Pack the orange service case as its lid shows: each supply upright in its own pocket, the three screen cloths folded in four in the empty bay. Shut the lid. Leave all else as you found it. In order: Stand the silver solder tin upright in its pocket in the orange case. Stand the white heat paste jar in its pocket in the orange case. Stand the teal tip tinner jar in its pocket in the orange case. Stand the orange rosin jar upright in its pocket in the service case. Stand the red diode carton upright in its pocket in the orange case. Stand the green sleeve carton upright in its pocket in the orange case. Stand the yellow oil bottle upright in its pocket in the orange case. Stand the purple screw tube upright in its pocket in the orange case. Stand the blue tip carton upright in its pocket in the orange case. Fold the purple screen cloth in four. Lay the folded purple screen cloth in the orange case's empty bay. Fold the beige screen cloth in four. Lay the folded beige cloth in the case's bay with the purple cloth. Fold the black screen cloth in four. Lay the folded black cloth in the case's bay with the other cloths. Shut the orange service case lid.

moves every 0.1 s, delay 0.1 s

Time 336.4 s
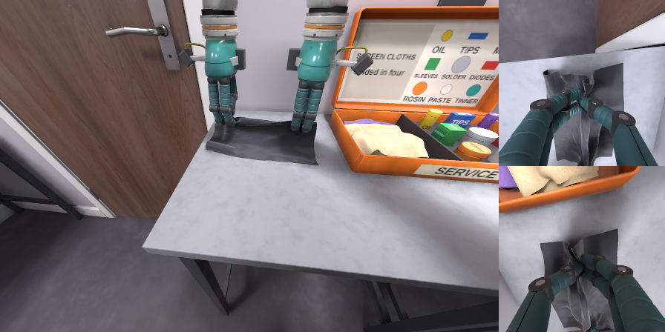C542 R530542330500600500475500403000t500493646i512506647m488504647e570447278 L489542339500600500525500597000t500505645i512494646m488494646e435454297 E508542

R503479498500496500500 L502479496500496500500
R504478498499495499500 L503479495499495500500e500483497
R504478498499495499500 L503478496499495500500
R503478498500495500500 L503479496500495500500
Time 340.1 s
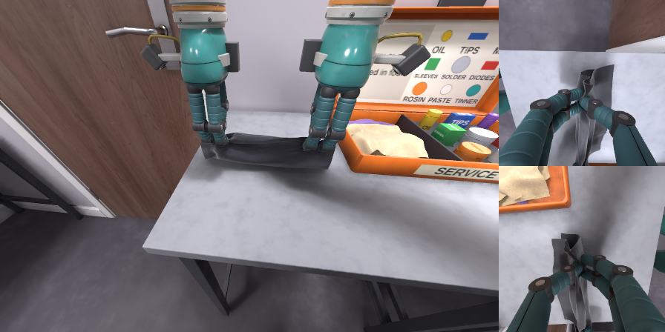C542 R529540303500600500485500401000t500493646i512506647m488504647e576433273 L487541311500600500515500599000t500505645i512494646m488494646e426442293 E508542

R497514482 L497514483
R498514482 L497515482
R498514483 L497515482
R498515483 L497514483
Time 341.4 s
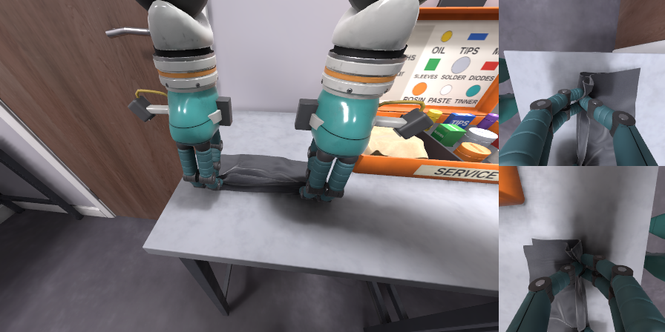C542 R527550291500600500485500401000t500493646i512506647m488504647e571434274 L485551299500600500515500599000t500505645i512494646m488494646e427445294 E508542

R500500499t500486499i500513499m500515499 L500500499t500516500i500486500m500486500
R500500499t500483500i500515500m500517500 L500500498t500518501i500484501m500485501
R500500498
Rt500495501i500505501m500506501 L500499499t500505501i500495501
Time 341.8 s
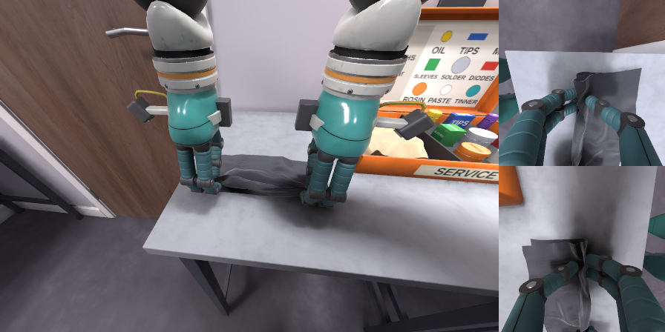C542 R527550291500600500485500401021t500480645i512518646m488518646e571434274 L485551298500600500515500599021t500520645i512482646m488482646e427445294 E508542

R500500499m500501501 L500499499i500499500
R500500499 L499500499
R500500498 L499500499
L500500499
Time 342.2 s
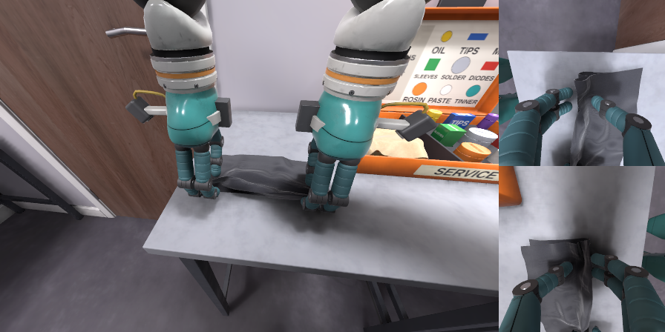C542 R527550290500600500485500401026t500478646i512521647m488521647e571433274 L485551298500600500515500599027t500522646i512479647m488478647e427445294 E508542

Lm500501500
hold
hold
R499497497 L499498497
R499494493 L499494493
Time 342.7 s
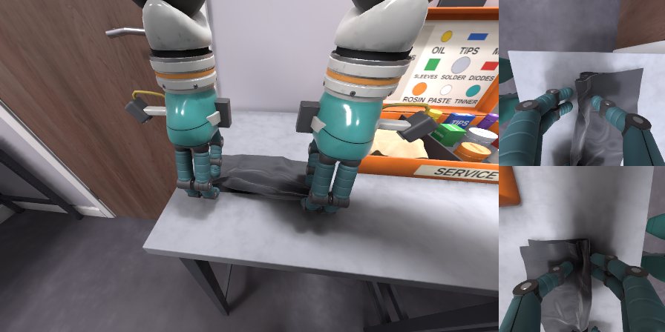C542 R527550289500600500485500401026t500478646i512521647m488521647e571433274 L485551297500600500515500599026t500522646i512479647m488479647e427445294 E508542

R498490489 L498490489
R498488486 L497488486
R496486488 L496486487
R495484491 L495484491
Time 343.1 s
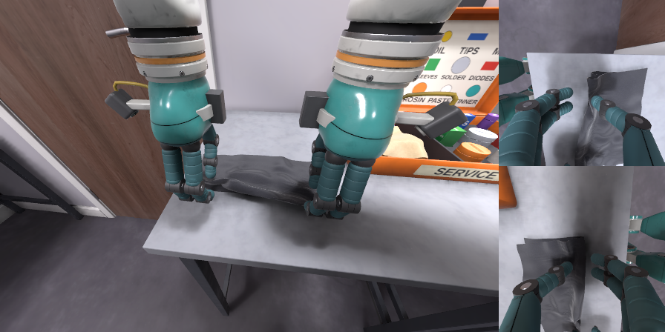C542 R525545284500600500485500401026t500478646i512521647m488521647e571428272 L484546292501600500515500599026t500522646i512479647m488479647e424441292 E508542

R494483494 L493484496
R493484497 L491484500
R492486500 L489485504
R492489502 L487486507
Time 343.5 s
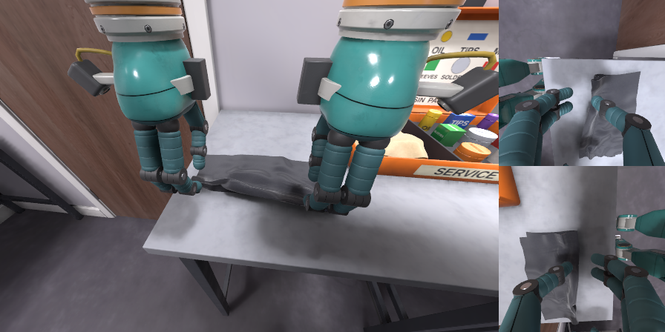C542 R523538283500600500485500401026t500478646i512521647m488521647e571423270 L480539291501600500515500599026t500522646i512479647m488479647e419436290 E508542

R491490503 L487487509
R491490503 L488488510
R491489502 L488488510
R492489503 L487487510
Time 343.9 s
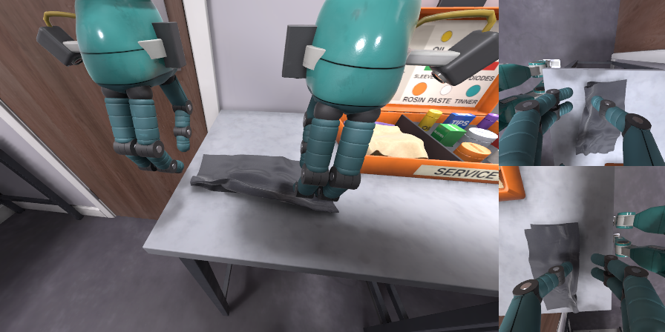C542 R519533284500600500485500401026t500478646i512521647m488521647e569422269 L475533295501600500515500599026t500522646i512479647m488479647e412434286 E508542

R492490503 L487487509e489491492
R491490503 L488488509
R493492502 L490491508
R495493502 L493492506
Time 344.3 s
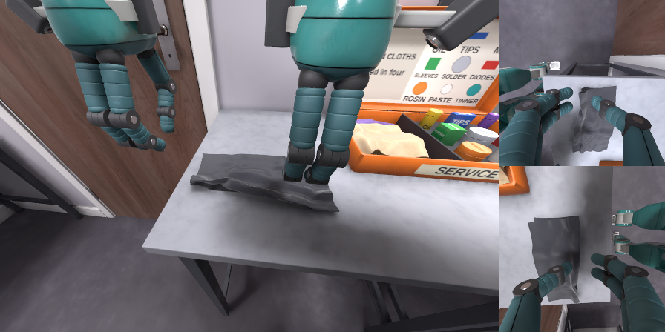C542 R515529285500600500485500401026t500478646i512521647m488521647e568420269 L469528299501600500514500599026t500522646i512479647m488479647e407430283 E508542

L496496502
R500499500
hold
hold
R499501502500496500500t500492500i500508500m500508500 L499500501
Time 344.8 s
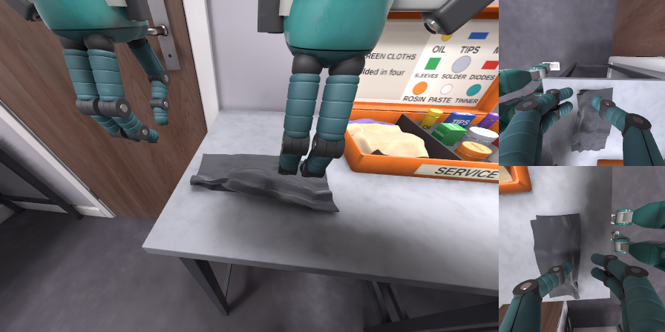C542 R515528285500600500485500401026t500478646i512521647m488521647e568420268 L468527300500600500514500599026t500522646i512479647m488479647e406430282 E508542

R499501503500492500500t500488500i500512500m500512500 L498500502
R498502505500488500500 L496500504
R497502506500484500500e500505502 L495500504
R497502506500482500500e499506503 L495500504
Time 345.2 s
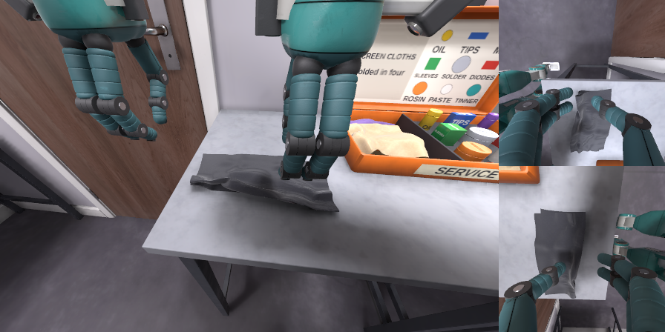C542 R514529287500600500503500400049t500467646i512532647m488532647e569422270 L467527301500600500514500599026t500522646i512479647m488479647e405430282 E508542

R497501507500483500500 L495499505
R498503506500483500500 L495501504
R497501508500483500500 L496499505
R497501507500482500500 L495499505
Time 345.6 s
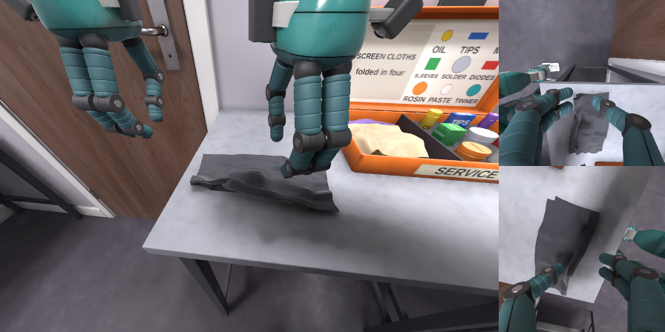C542 R513529290500600500529500404050t500466646i512533647m488533647e569425271 L465526303500600500514500599026t500522646i512479647m488479647e404431281 E508542

R497502506500482500500 L495499505
R497502507500483500500 L495499504
R497502507500483500500 L495500504
R497502507500483500500 L495500505
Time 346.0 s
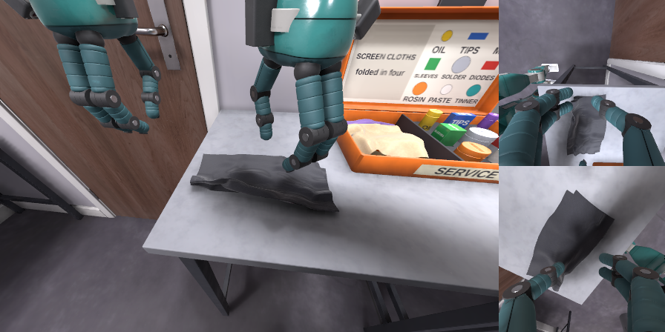C542 R512530293500600500553500415050t500466646i512533647m488533647e570429273 L463526305500600500515500599026t500522646i512479647m488479647e402431281 E508542

R497502506500482500500 L495499505
R497502506501482500500 L495499504
R498503506501482500500 L496499504
R498503506500483500500 L496500504
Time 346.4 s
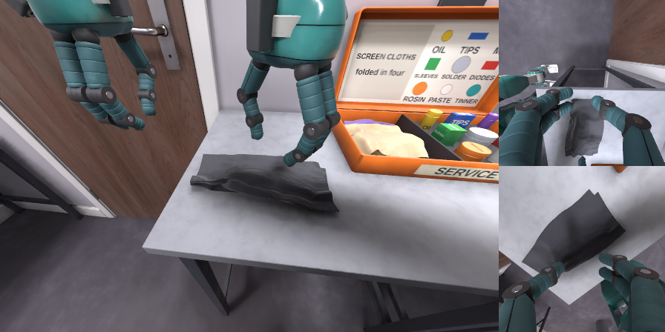C542 R510531296500600500574500432050t500466646i512533647m488533647e570432274 L461526307500600500514500599026t500522646i512479647m488479647e401431280 E508542

R497503506500483500500 L496500504
R497504506500483500500 L496500504
R497506507500483500500 L496500504
R496510509500483500500 L496499505
